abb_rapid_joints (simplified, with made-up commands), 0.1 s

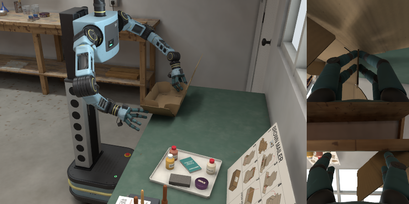R joints 35 57 -117 112 -61 -86 40, 360 -237 785, 97 -2 -25, 2 100 0, 112, tips 19 -66 131, 19 66 131, -19 66 131, -19 -66 131. L joints 39 59 -68 99 77 -38 -96, 495 184 799, 34 -49 -80, 63 75 -20, 0, tips 18 6 129, 19 -6 131, -19 -7 130, -19 5 130. Torso joints 713. Base. Camera 768 -1582 1619, -22 86 -46, 97 25 1
T_ROB_R: MoveAbsJ [34.6,56.9,-116.7,112.4,-60.6,-85.6,39.5], v10, fine, tool0;
T_ROB_R: g_MoveTo 111.7;
T_ROB_R: Set_thumb [18.5,-66.1,131.0];
T_ROB_R: Set_index [18.6,66.5,131.3];
T_ROB_R: Set_middle [-18.6,66.0,131.3];
T_ROB_R: Set_ring [-18.6,-65.7,130.9];
T_ROB_L: MoveAbsJ [39.4,58.6,-67.5,99.1,77.0,-37.8,-95.7], v10, fine, tool0;
T_ROB_L: g_MoveTo 0.0;
T_ROB_L: Set_thumb [18.2,6.4,129.5];
T_ROB_L: Set_index [18.6,-5.5,130.7];
T_ROB_L: Set_middle [-18.6,-6.8,129.9];
T_ROB_L: Set_ring [-18.6,5.3,130.4];
Set_torso [712.9];
Set_base [0.0,0.0,0.0];

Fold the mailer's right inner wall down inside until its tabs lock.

T_ROB_R: MoveAbsJ [34.7,57.2,-116.6,113.6,-60.5,-85.8,38.8], v50, fine, tool0;
T_ROB_R: Set_thumb [18.5,-65.3,131.1];
T_ROB_R: Set_index [18.6,66.4,131.4];
T_ROB_R: Set_middle [-18.6,66.7,130.8];
T_ROB_L: MoveAbsJ [33.7,61.6,-68.0,100.9,74.4,-24.0,-104.4], v300, fine, tool0;
T_ROB_L: g_MoveTo 0.4;
T_ROB_L: Set_thumb [18.4,-19.0,111.9];
T_ROB_L: Set_index [18.6,34.0,95.9];
T_ROB_L: Set_middle [-18.6,30.6,98.3];
T_ROB_L: Set_ring [-18.6,-33.8,97.0];
